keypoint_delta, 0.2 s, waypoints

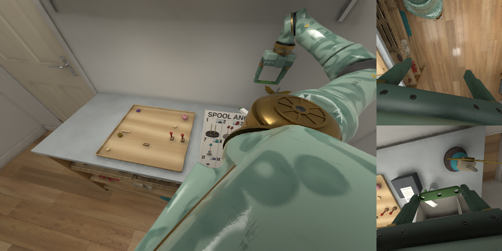R 369 298 553, -2 100 -1, 99 2 -15, 87. L -396 222 -123, 0 100 0, -57 0 -82, 110. Base. Head -55 48. Camera 597, 0 74 67, 100 0 0

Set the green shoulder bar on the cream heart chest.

R557501501514503519492499482 L500500500 B500500500
